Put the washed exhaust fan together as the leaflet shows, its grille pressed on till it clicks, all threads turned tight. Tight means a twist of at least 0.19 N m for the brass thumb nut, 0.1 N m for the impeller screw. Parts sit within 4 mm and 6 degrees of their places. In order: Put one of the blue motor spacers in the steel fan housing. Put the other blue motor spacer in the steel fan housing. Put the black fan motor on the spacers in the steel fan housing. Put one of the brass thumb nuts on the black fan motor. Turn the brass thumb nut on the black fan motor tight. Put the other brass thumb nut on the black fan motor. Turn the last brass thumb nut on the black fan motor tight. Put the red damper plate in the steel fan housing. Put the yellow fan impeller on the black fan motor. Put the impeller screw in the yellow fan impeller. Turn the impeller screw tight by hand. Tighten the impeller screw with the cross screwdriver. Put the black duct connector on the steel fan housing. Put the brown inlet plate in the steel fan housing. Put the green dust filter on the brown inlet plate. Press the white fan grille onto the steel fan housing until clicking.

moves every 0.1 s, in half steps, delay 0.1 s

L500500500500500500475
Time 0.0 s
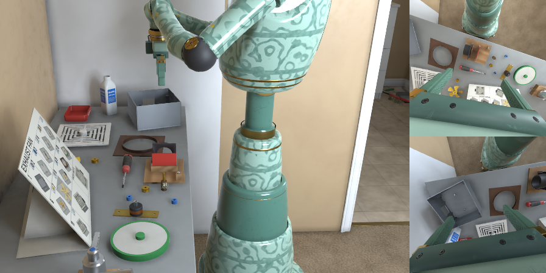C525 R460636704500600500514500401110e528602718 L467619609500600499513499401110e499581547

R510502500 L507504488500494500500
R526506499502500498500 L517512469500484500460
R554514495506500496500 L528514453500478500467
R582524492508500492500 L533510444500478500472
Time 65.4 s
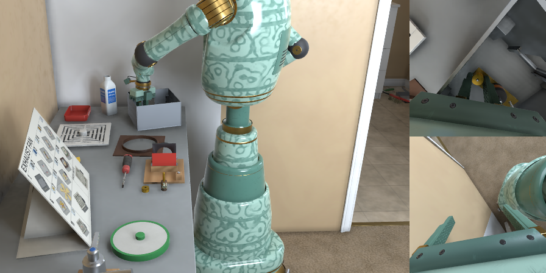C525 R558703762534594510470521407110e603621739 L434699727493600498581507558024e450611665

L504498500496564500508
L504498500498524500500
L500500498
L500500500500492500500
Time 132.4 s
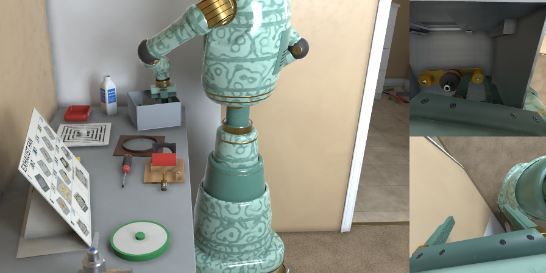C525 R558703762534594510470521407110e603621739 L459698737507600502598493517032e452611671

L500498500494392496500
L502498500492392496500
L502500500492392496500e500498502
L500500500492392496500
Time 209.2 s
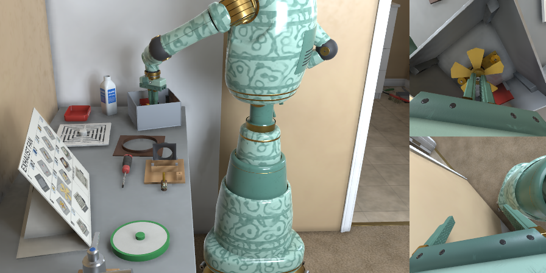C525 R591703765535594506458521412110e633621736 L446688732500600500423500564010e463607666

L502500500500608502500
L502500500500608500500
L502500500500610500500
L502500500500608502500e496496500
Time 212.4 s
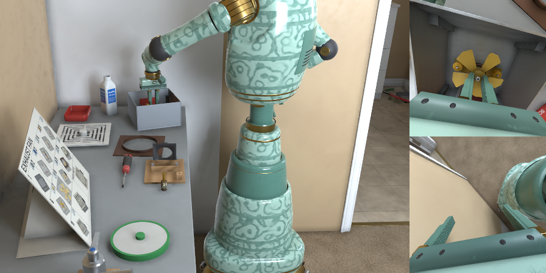C525 R591703765535594506458521412110e633621736 L447688732500600500410500457018e463607667

L500500500500392500500
L500500500500392498500e498496502
L500500500500392498500
L500498500500392498500
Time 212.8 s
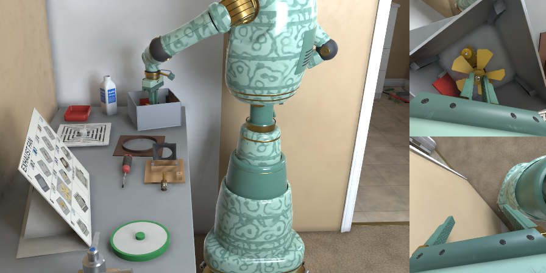C525 R591703765535594506458521412110e633621736 L447689732500600500469500405018e463607667

L502498500500392498500
L500500500500392500500
L500500500500400500500
L502500500500436500500
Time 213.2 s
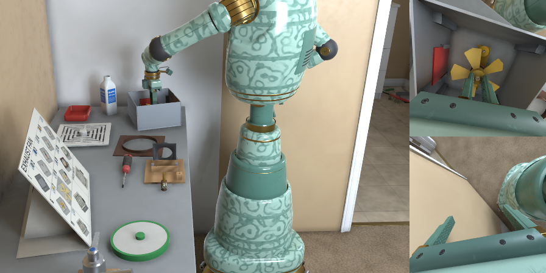C525 R591703765535594506458521412110e633621736 L447689732500600500547500412018e463607666

hold
L500498500500496500500
L500498500500500500491
hold
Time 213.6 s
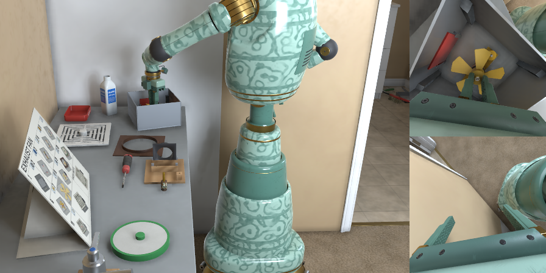C525 R591703765535594506458521412110e633621736 L447689732500600500570500429018e463607666

hold
hold
L500500500500500500497
L500500500500500500507
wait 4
L500500500500544500500
L500500500500590500500e496494500
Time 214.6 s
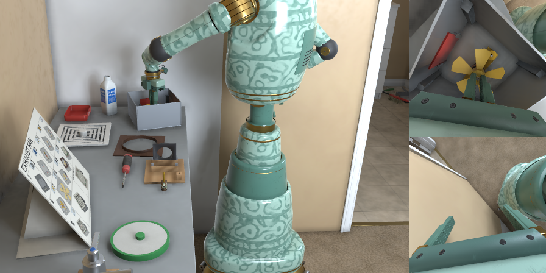C525 R591703765535594506458521412110e633621736 L447688732500600500570500429010e463607666

L500500500500606500500
L500500500500608502500
L500500500500610502500
L500500500500608502500
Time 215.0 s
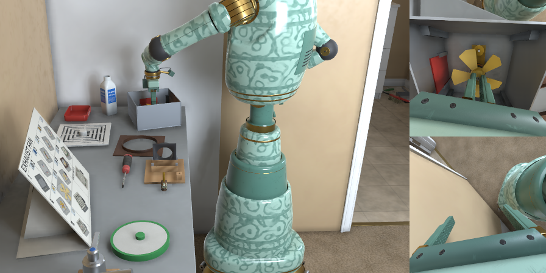C525 R591703765535594506458521412110e633621736 L447688732500600500495500400010e463607666

L500500500500608500500
L500500500500608500500
L500500500500610502500
L500500500500610502500e498494502
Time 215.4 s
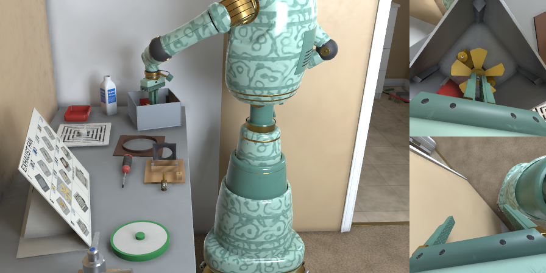C525 R591703765535594506458521412110e633621736 L447688732501600500432500427010e463607666

L500500500500610502500
L500500500500608500500
L500500500500608500500
L502500500500608502500
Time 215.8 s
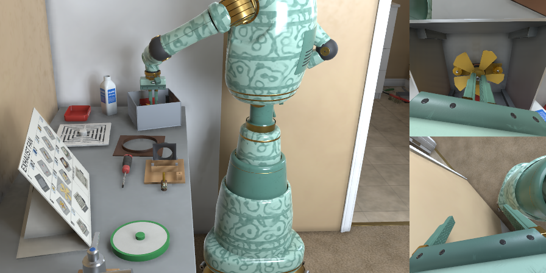C525 R591703765535594506458521412110e633621736 L447688732500600499400501508010e463607667

L502500502500608502500
L502500500500608502500
L502500500500610500500
L502500500500608500500
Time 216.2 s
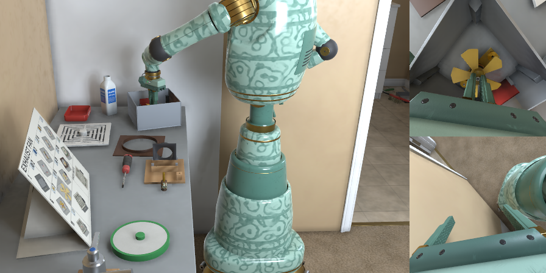C525 R591703765535594506458521412110e633621736 L446689732499600499430500571010e463607667

L502498500500608500500e498494500
L502498500500608502500
L502498500500610502500
L502498500500610500500
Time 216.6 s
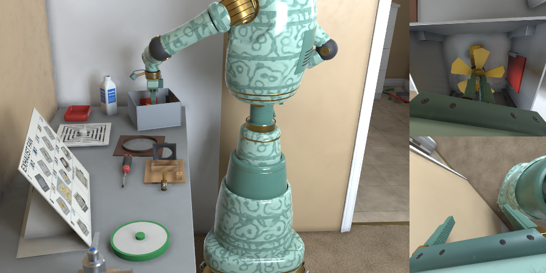C525 R591703765535594506458521412110e633621736 L446689732499600500502500600010e463607667

L502498500500608500500
L502498500500608500500
L502498500500608500500
L502498500500602500510
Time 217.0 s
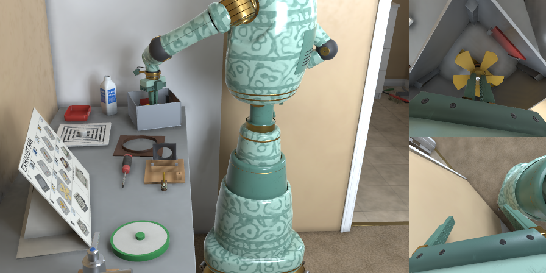C525 R591703765535594506458521412110e633621736 L446689732500600500580500559010e463607666

L502498500500564500508e496494498
L500500498500516500500
L498500498500458500500
L500498500500414500500
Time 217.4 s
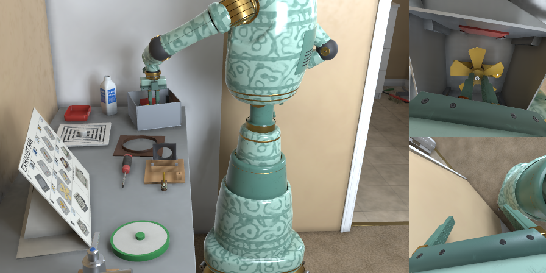C525 R591703765535594506458521412110e633621736 L447689732500600500596500526018e463607666

L500498500500396500500
L500500500500392500500
L500500500500392498500
L500500500500392498500e500496502
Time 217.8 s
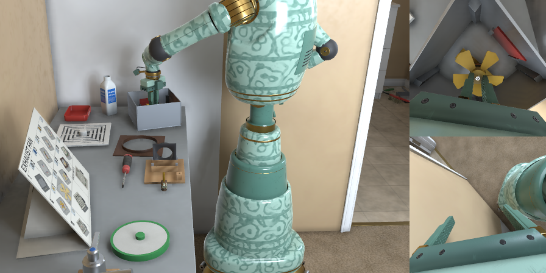C525 R591703765535594506458521412110e633621736 L447688732499600500556500583018e463607666

L500500500500392500500
L500498500500392500500
L502498500500390498500
L500500500500392498500
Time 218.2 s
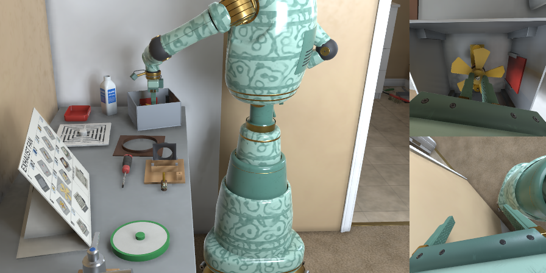C525 R591703765535594506458521412110e633621736 L447688732499600500480500598018e463607666

L500500500500392500500
L500500500500392500500e498496502
L502500498500390498500
L500498498500390498500
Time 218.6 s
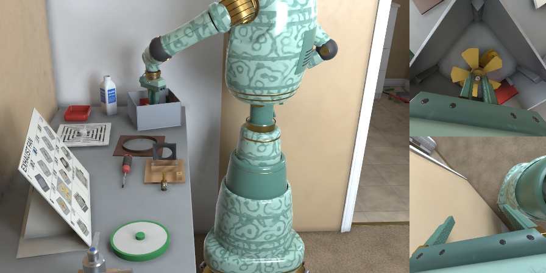C525 R591703765535594506458521412110e633621736 L447689732499600500415500553018e463607667

L500498500500390498500
L500500500500392498500
L502500500500392498500
L500500500500394500500e498496500
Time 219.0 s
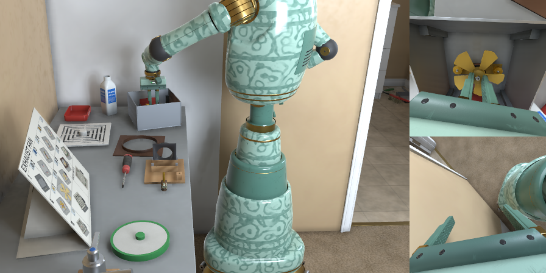C525 R591703765535594506458521412110e633621736 L447689732500600500406500465018e463607666

L500500500500392500500
L500498500500392498500
L502498500500392498500
L500500500500392498500
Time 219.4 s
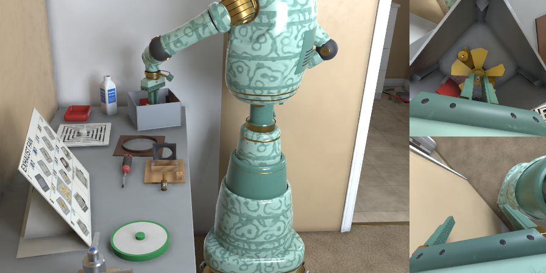C525 R591703765535594506458521412110e633621736 L447688732500600500451500413018e463607667

L500500500500392498500
L500500500500390500500e496496500
L502500500500392500500
L500498500500400498500
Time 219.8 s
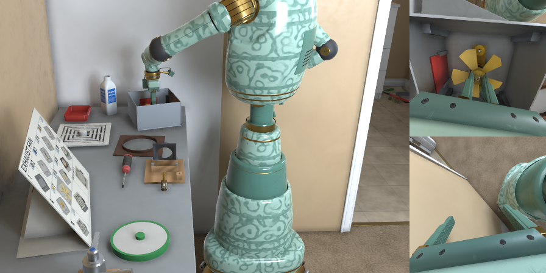C525 R591703765535594506458521412110e633621736 L447689732500600500529500404018e463607667

L500498500500436498500
L500500500500476500491
hold
L500500500500500500497
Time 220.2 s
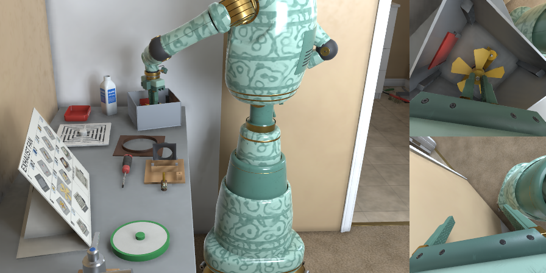C525 R591703765535594506458521412110e633621736 L447688732500600500570500429010e463607666

hold
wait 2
L502500500500546500500
L502500500500590502500
L502500500500608502500
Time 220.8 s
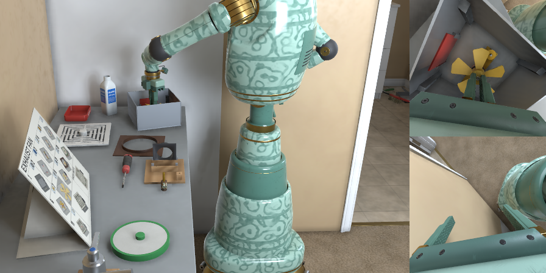C525 R591703765535594506458521412110e633621736 L447688732501600500561500421010e463607666

L500500500500608500500
L500500500500608500500
L500500500500608500500e498494500
L500500500500608502500
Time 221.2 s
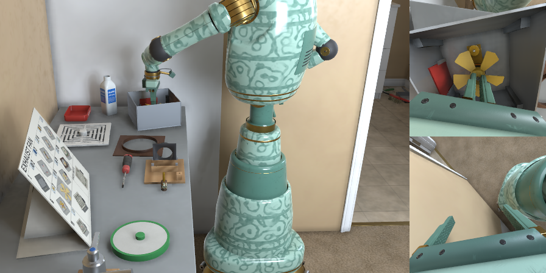C525 R591703765535594506458521412110e633621736 L447689732500600500485500401010e463607667

L500500500500610502500
L500498500500608500500
L500498500500608500500
L500498500500608502500
